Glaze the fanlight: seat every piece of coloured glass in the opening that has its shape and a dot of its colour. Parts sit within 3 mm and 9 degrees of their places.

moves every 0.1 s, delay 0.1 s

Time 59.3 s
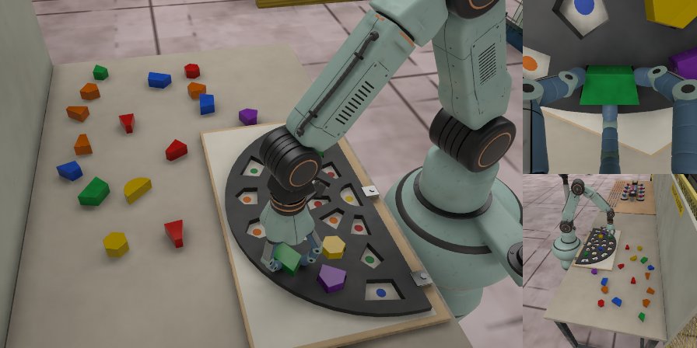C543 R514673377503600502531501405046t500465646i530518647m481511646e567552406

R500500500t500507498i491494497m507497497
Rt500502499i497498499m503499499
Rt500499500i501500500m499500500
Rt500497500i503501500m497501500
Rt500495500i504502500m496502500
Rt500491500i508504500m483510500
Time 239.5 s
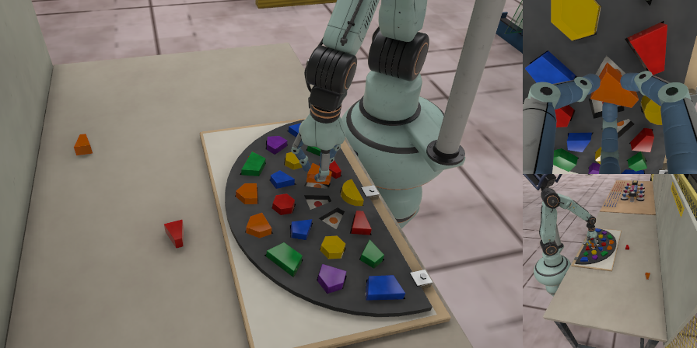C543 R532666432500600503593501463027t500480647i519511647m480511646e566546485

R499504500502501500500
R500505500
R500505500
R500505501
R500505501
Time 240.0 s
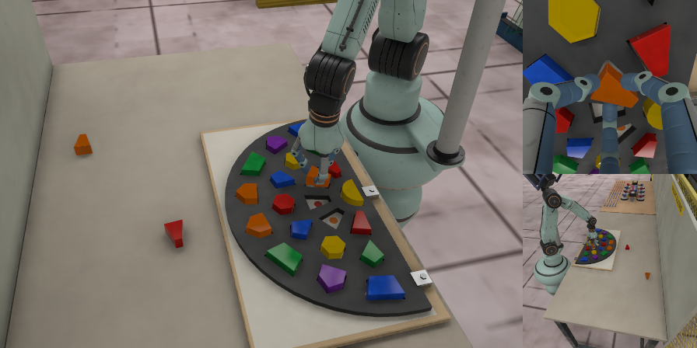C543 R532668432500600504592502462027t500480647i519511647m480511646e565547483

R500507500
R500509500
R500506500
hold
hold
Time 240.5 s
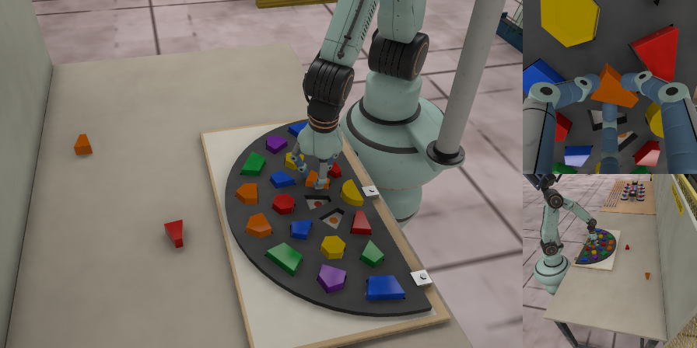C543 R532672432500600504592502462027t500480647i519511647m480511646e563548481

R501500500t500505498i494496497m506497498
Rt500502499i498498499m502499499
R500500500t500499500i501501500m499501500
Rt500497500i503502500m497502500
Rt500495500i504503500m496502500
Rt500492500i506503500m494504500
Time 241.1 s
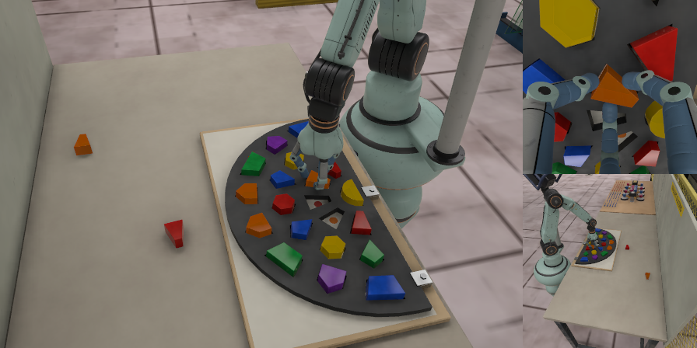C543 R532672432500600504592502462032t500477647i521512647m478513646e563548481

Rt500494500i504502500m497502500
hold
R500499500
R500494500
R499488500
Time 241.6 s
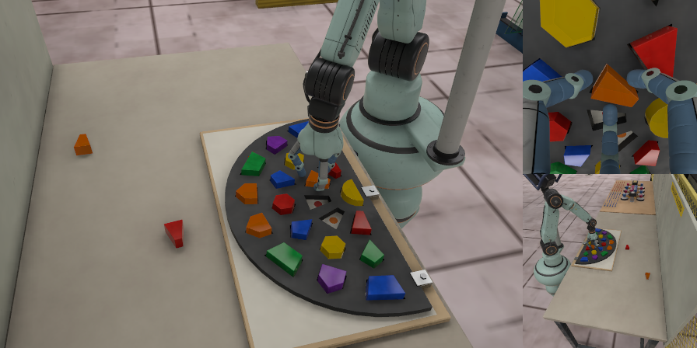C543 R532671432500600504592502462043t500471647i525515647m474515646e563548481

R494488501500504501500
R486491502500509502500
R475494504499517504500
R465495506498524505500
R456495508497530506500
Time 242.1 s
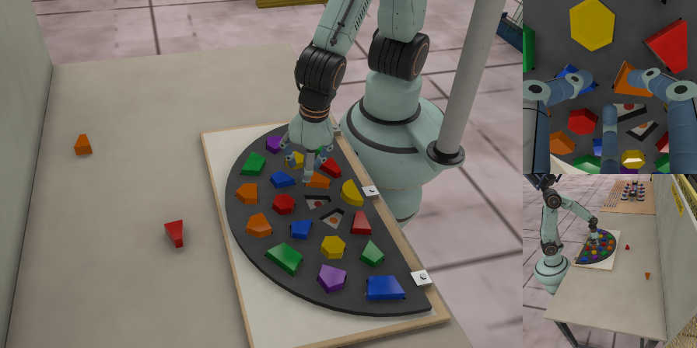C543 R524666433496600503583505444043t500471647i525515647m474515646e564547484

R450495509496534507500
R447496509495536508500
R447497510495536508500
R447498510494536507500
R447498510493536507500
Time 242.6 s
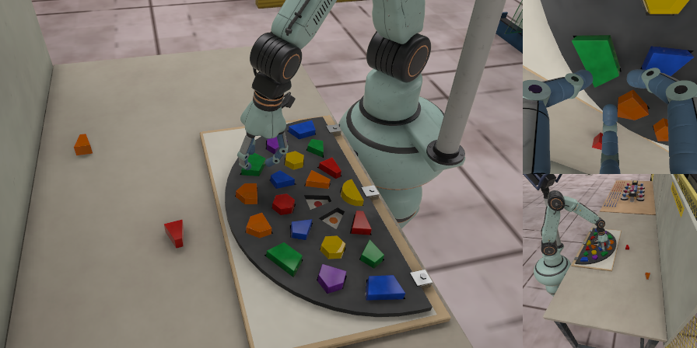C543 R496664438486599500531505405043t500471647i525515647m474515646e557549484

R447498509492536507500
R447498509490536507500
R447499509490535506500
R446500510489535506500
R447501509488535506500
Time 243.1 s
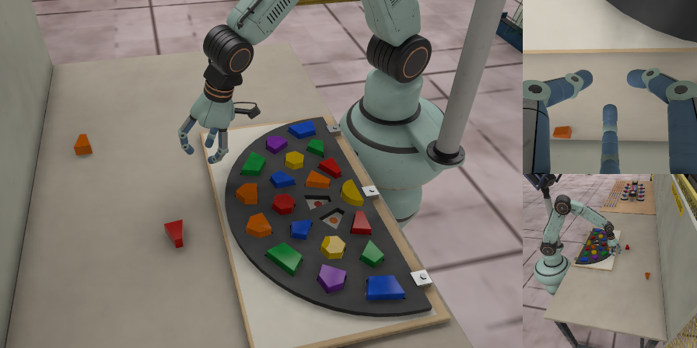C543 R466663443474597497465488407043t500471647i525515647m474515646e545555483

R448500509487535506500
R447500509487535506500
R447501510486534505500
R448502509485533505500
R447502509484533505500
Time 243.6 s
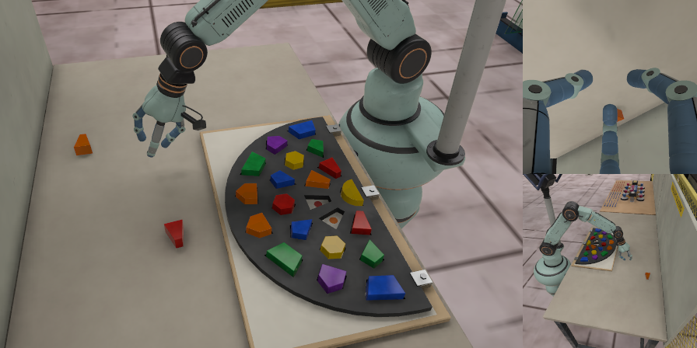C543 R437663448463593494419465454043t500471647i525515647m474515646e531564482

R447503509483533505500
R447503509482533504500
R448504508482532504500
R447504509481532504500
R447505509480531504500
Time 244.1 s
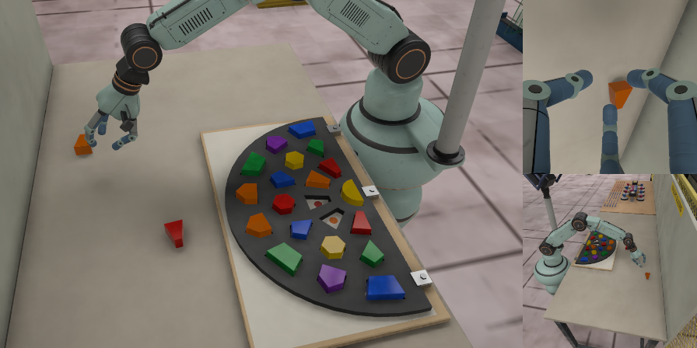C543 R407664453452587491414455523043t500471647i525515647m474515646e516578483

R449506508480530504500
R455506507482526503500
R463506505485520503500
R475506503489514502500
R486506502494508502500
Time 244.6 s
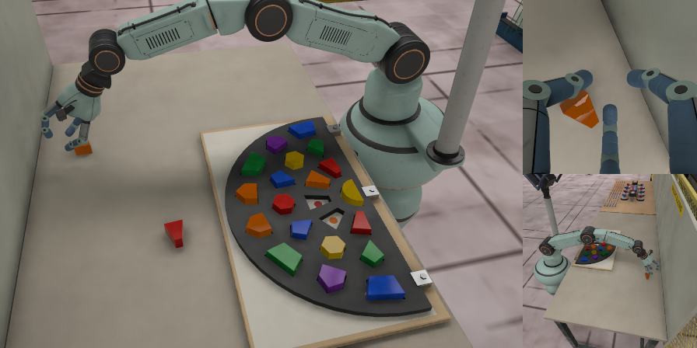C543 R383667457444582488439468572043t500471647i525515647m474515646e502601484

R494503500497503501500
R499501499499501501500
R500500500
hold
Rt500507499i494496499m505497500
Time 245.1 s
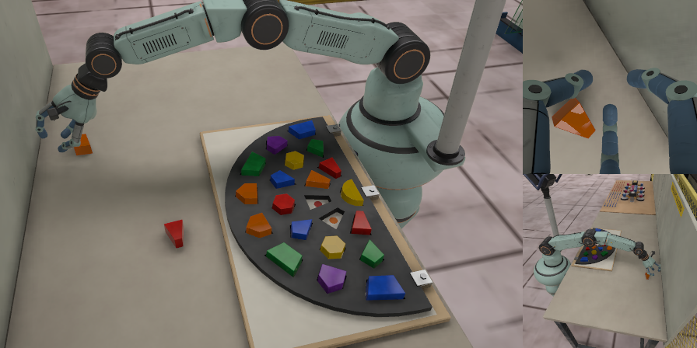C543 R380668457442581488443470577043t500471647i525515647m474515646e500606485

R498500502500500498500t500513499i489493499m510494500
R497501505501500497500t500513500i489494500m510494500
R497503509t500502500i498499500m502498500
R498505510500500499500t500504499i494497498m506496498
R498506509t500502500i497498500m504498500
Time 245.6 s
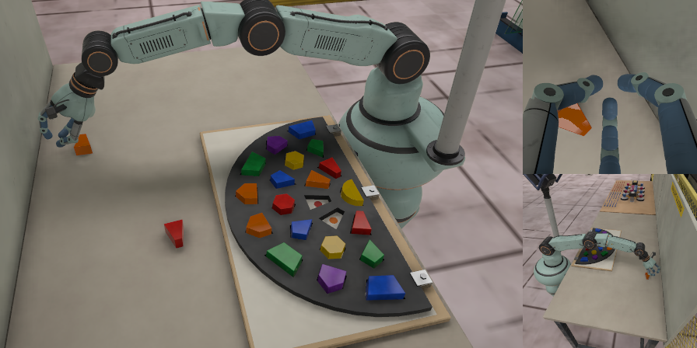C543 R379669460444582489442471576022t500482646i516509647m483510647e499610485

R498508507t500504499i496498499m504498499
R499510505t500505498i493496497m506497497
R499510502t500499500i500501500m499500500
R500509500t500501500i497499499m503499499
R501507500t500504499i495497498m505497498
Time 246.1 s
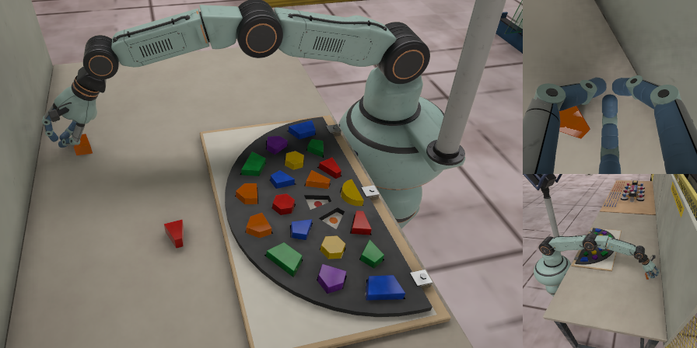C543 R379674463445583489442472577011t500486645i511506645m488507645e498613487

R506504501500500499500t500507497i492495496m509495496
R511500502501500497500
R515499503501500494500t500495502i506504503m495503503
R516500503502500491500t500494503m494504504
R519500504502500489500i506504503
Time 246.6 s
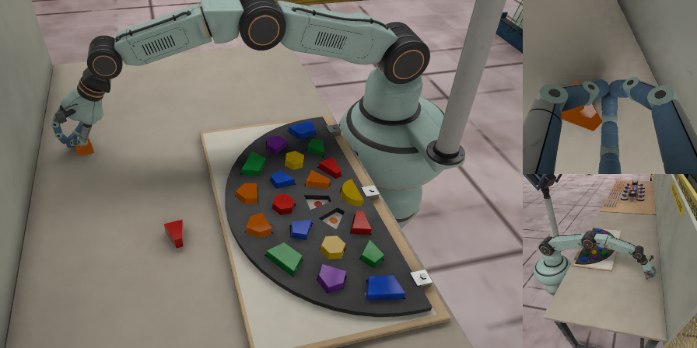C543 R384675464450586490440475576005t500488645i508505644m491505644e499608487

R522500504502500488500
R523500505502500488500
R522500505503500488500
R522500505503500488500
R522501504502500489500
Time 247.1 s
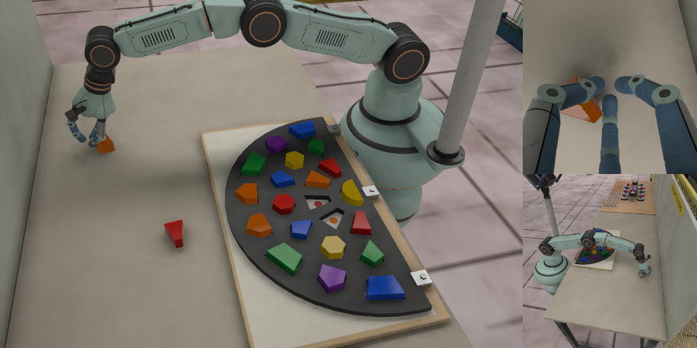C543 R396675467470595494436484575013t500485646i513508646m488507647e500606487

R522500504502500489500
R522500504502500489500
R519501504502500490500
R515501503502500492500
R510501502501500494500
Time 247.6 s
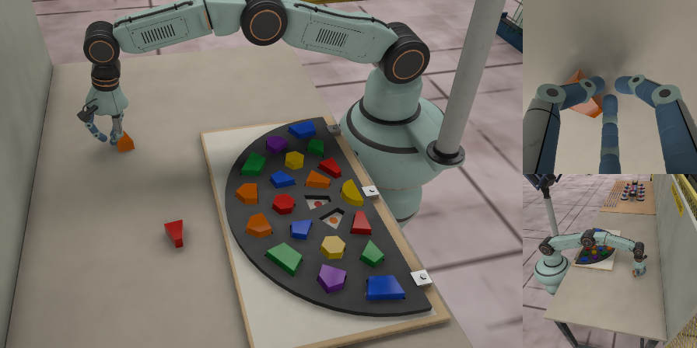C543 R408676469488599498434494575013t500485646i513508646m488507647e500605488

R506499501
R503493501500500498500
R502486501
R506482504
R512480508
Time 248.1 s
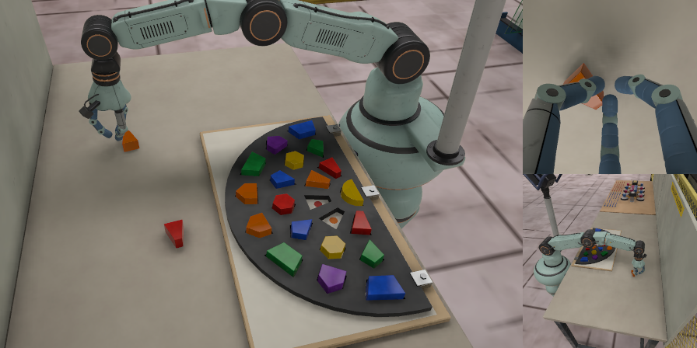C543 R411672470493600498434497575013t500485646i513508646m488507647e500606488

R515485509501500496500
R514494509502500492500
R507500505
R502500502
hold
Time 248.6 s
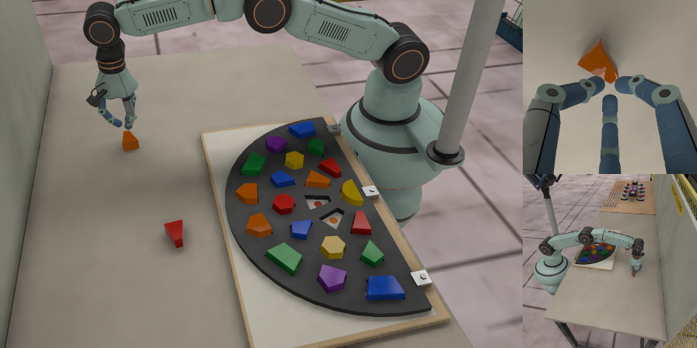C543 R417667473500600500434500575013t500485646i513508646m488507647e502599489

hold
R500501499500496499500t500494500i506503500m494503500
R500501499500491499500t500484500i514508500m486508500
R500501498500484500500
R501502497500477500500
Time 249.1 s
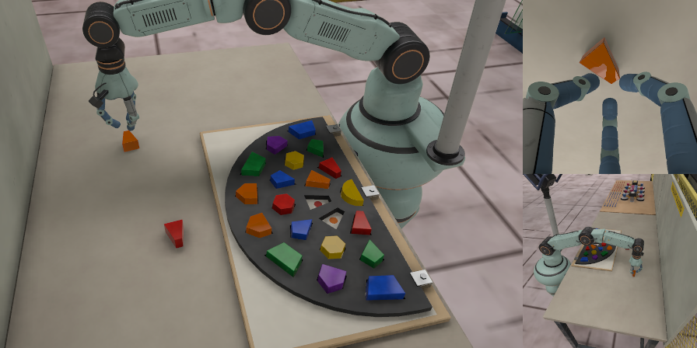C543 R417667473501600500427500568032t500475647i520512646m480512647e502600489

R501503497500472500500
R501503497500468500500m498501500
R501502496500467500500
R501502496500466500500
R502503496499466500500
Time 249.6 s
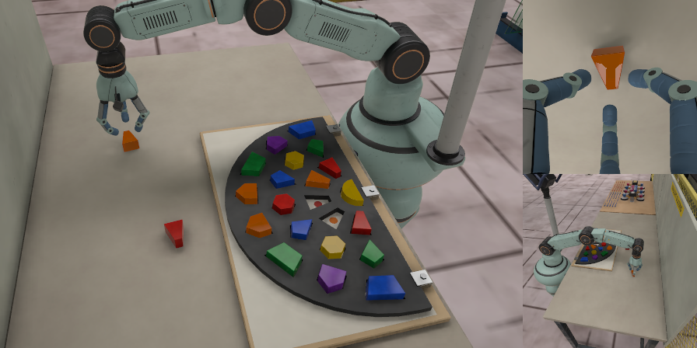C543 R418668472501600501402500518046t500469646i527516646m473515647e502600488

R502503496499466500500
R501502496500466500500
R501502496500467500500
R501503496500466500500
R501502496500467500500
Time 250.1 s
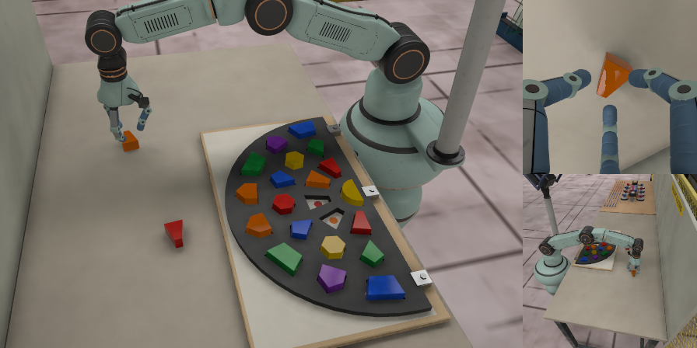C543 R419670469501600500411501455046t500469646i527516646m473515647e502599487

R501502497500471500500
R501502497500477500500
R501501498500484500500
R501501499500491500500
R500501500500496500500
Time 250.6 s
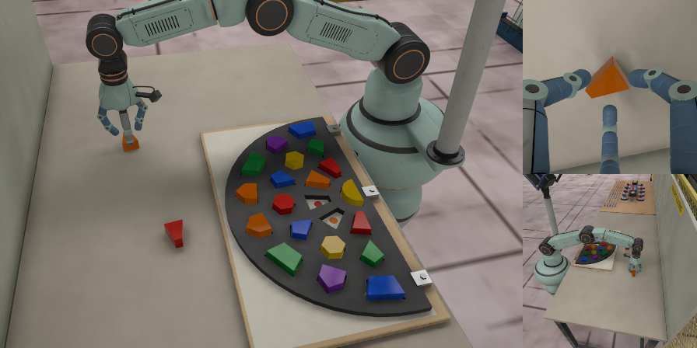C543 R419671468500600501439501421046t500469646i527516646m473515647e503599486

R500500500
hold
hold
R500505500t500505500i496498500m504497500
R500510501499500500500
R500510501t500505500i496498500m505497500
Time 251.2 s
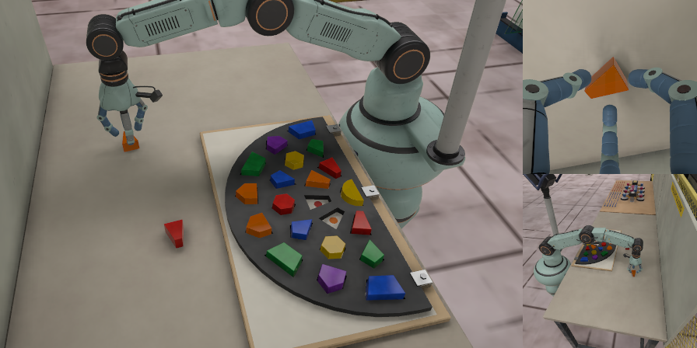C543 R419672468500600501440501420044t500470646i526515646m474515647e503599486

R500507500t500505500i496498500m505498500
R500504500t500505500i496498500m505498500
R500502500t500505500i496498500m505498500
Rt500505500i496497500m505497500
Rt500501499i498499499m502498499
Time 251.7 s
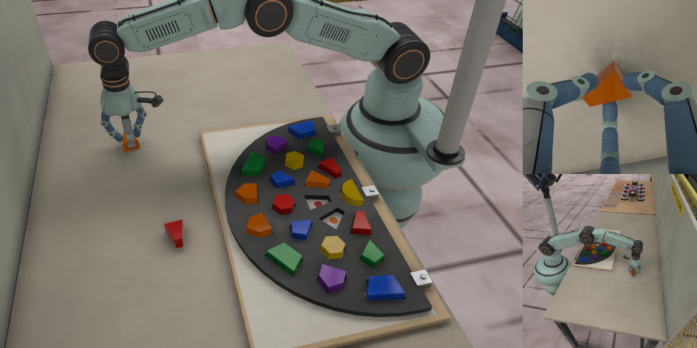C543 R419675468500600500440500420030t500478647i520512647m480512647e502600486

R500501500t500504497i494496497m507496496
Rt500508496i490494495m511493494
R500498500i490494495
R500494500
R500489500t500508497
R500485500
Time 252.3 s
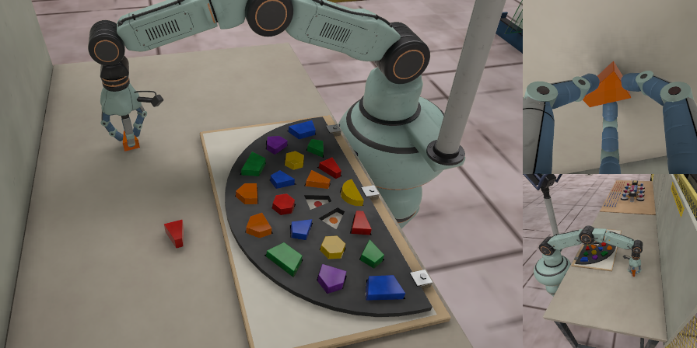C543 R419674468500600500440500420027t500478646i519511646m482511646e503599487

R500483500
R500483500
R500489500
hold
hold
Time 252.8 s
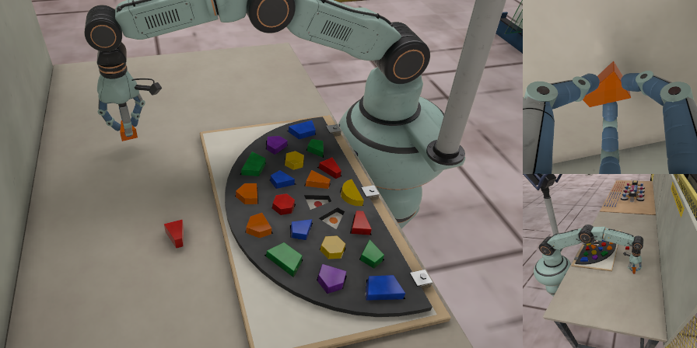C543 R419666468500600500440500420027t500479646i519511646m482511646e503597487

R506498497500502500500
R514495492500504500500
R526493485500507500500
R537493480500510500500
R546493475500512500500
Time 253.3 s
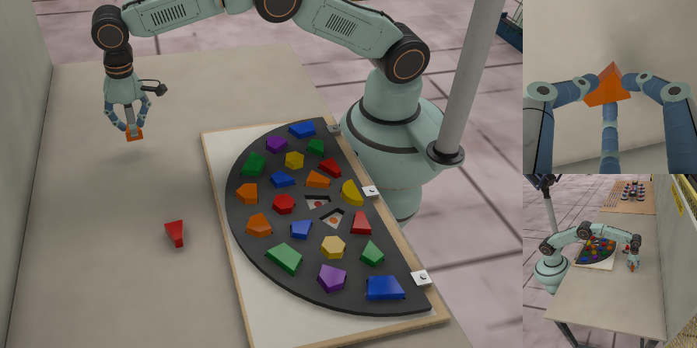C543 R425665464500600500435500424027t500479646i519511646m482511646e508589485

R552493472500514500500
R555494471500515499500
R556495470500515499500
R555496470500514499500
R555497470500514499500
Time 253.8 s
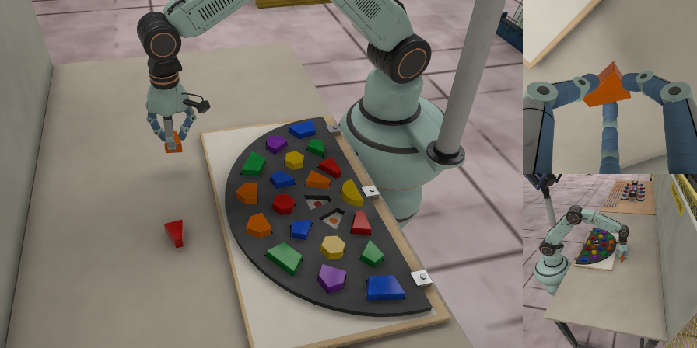C543 R453662450499600500418499443027t500479646i519511646m482511646e527567481

R555497470500515499500
R554498470500515499500
R555498470500515499500m510492495
R555499470500515499500
R555499470500515499500
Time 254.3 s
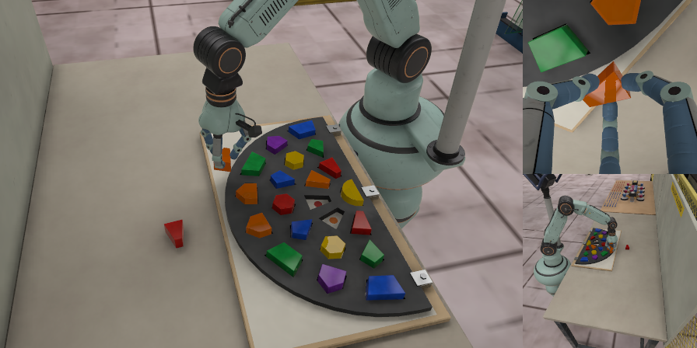C543 R484661433499600500405499468027t500479646i519511646m481511646e544556478

R555500470500515499500
R556501469500515499500
R556501469500515499500
R555502470499515499500
R553503471499514499500
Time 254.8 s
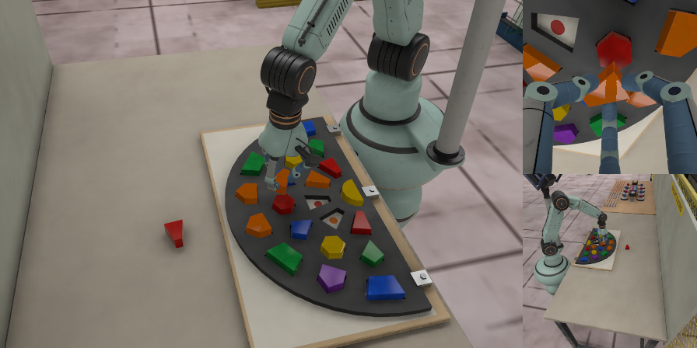C543 R514661417500600501400500496027t500478646i519511646m481510646e557552475

R546503475500512499500
R538504479500510499500
R525505486500507499500
R515506492500504499500
R506507496499502499500
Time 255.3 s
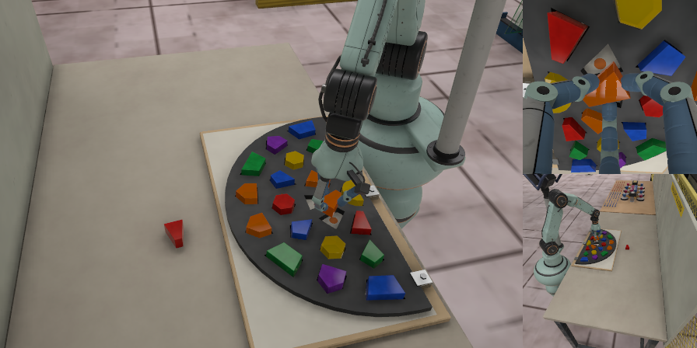C543 R537663405500600501401500517027t500478646i519511646m481510646e564552470

R502508498
R500505500
R500502500500500500500
hold
hold
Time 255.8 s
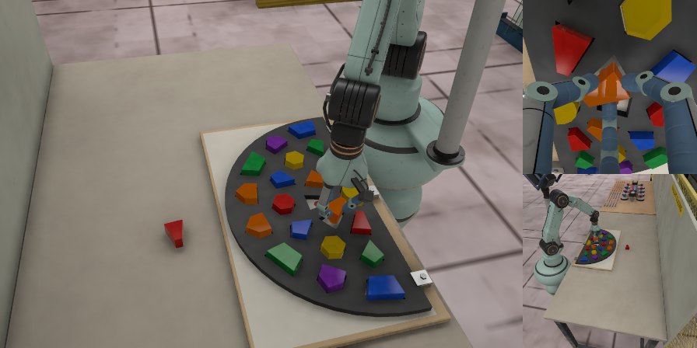C543 R539666404501600500402501519027t500478646i519511646m481510646e564552469

R499502500500499500500
R499505500501498501500
R500507500
R500507500
R500508500
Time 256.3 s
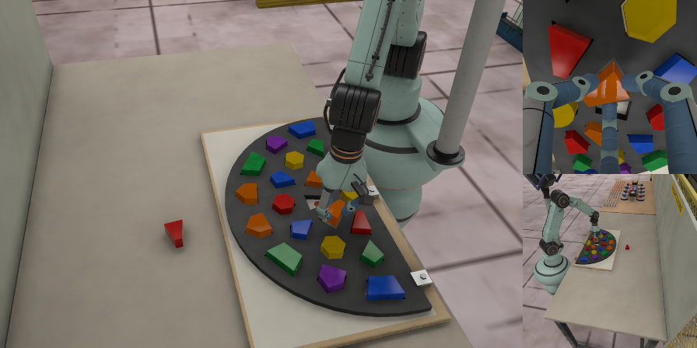C543 R539669404500600501401500517027t500478646i519511646m481510646e563553467

R500510500
R500507500
hold
R500500501i492495497m511493495
hold
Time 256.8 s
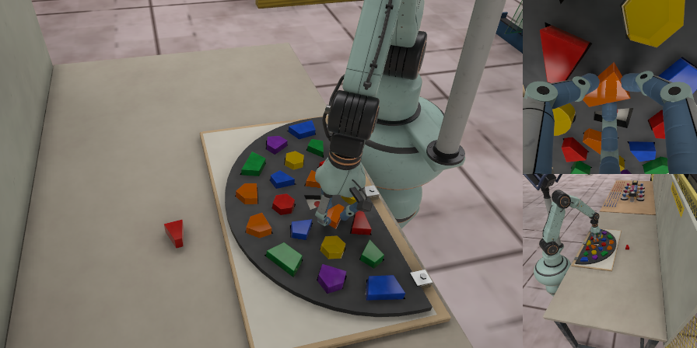C543 R539672404500600501401500517027t500478646i519511646m481510646e563554465

Rt500506498i494496498m508495497
Rt500502499i498499499m503498499
Rt500499500i501501500m499500500
Rt500497500i503502500m497501500
Rt500495500i504502500m496502500
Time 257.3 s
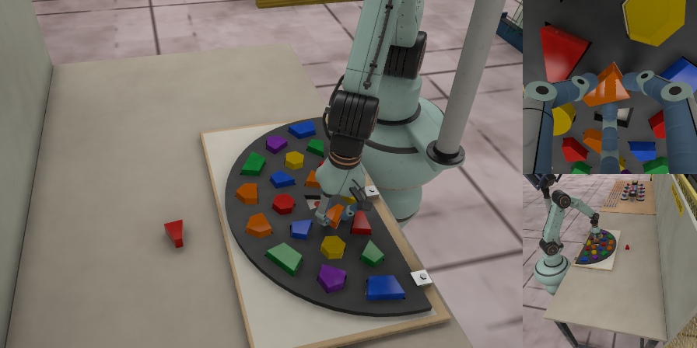C543 R539672404500600501401500517030t500477646i520512646m480511647e563554465

Rt500492500i506504500m492504500
Rt500494500i505503500m494504500
hold
R500499500m499501500
R500493500
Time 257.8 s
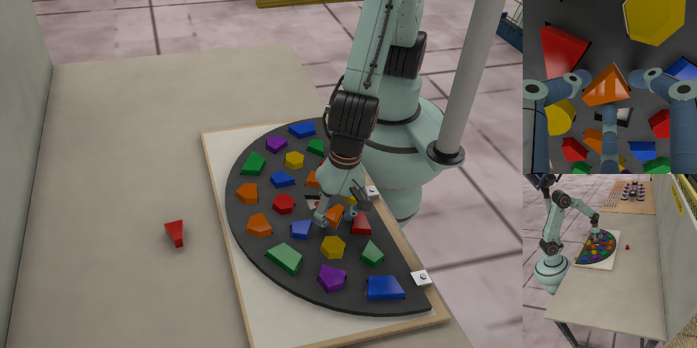C543 R539672404500600501401500517046t500469646i526516646m473515647e563554465

R499488500
R493488499
R484489498
R470491497
R457492497
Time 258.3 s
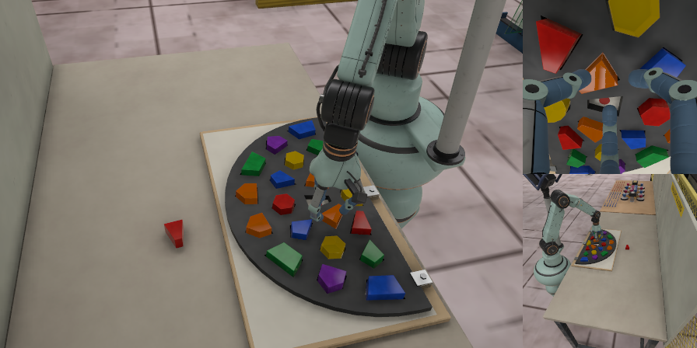C543 R534666404500600501401500517046t500469646i527516646m473515647e562553467

R447494496
R440495495
R437497495
R436498495499500501500
R437501495
